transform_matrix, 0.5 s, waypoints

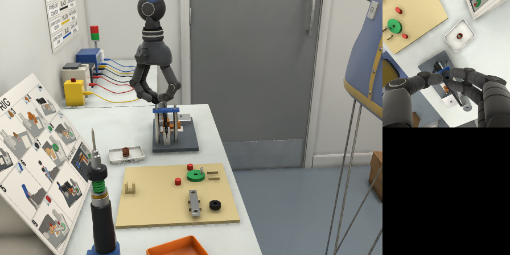R 725 -130 154, -1 0 -100, 86 -50 -1, 13, tips 0 -19 158, 15 17 160, -15 17 160. Camera 622 989 520, 0 -93 -38, -100 0 -1
matrix: 0.503 0.864 -0.007 0.725 0.864 -0.503 0.004 -0.130 0.000 -0.008 -1.000 0.154; gripper: 0.013; thumb: 0.000 -0.019 0.158; index: 0.015 0.017 0.160; middle: -0.015 0.017 0.160

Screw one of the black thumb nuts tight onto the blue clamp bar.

matrix: 0.509 0.861 -0.004 0.726 0.861 -0.509 0.006 -0.129 0.003 -0.007 -1.000 0.150; gripper: 0.000; thumb: 0.000 -0.012 0.156; index: 0.015 0.009 0.156; middle: -0.015 0.010 0.157
